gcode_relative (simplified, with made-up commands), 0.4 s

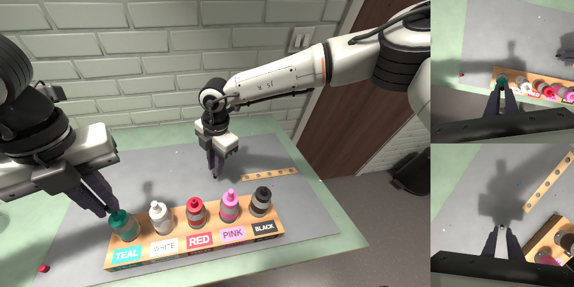R 480 -74 56, -1 0 -100, -87 -50 0, 22. L 334 165 180, 0 0 -100, 34 -94 0, 12. Base. Camera 151 -15 489, 71 -13 -69, -18 -98 0

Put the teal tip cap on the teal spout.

T1 G91 G1 X1.2 Y-0.2 Z-6.4
T2 G91 G1 X-0.3 Y-0.4 Z-0.2 A0.0 B0.0 C0.0 S0.0
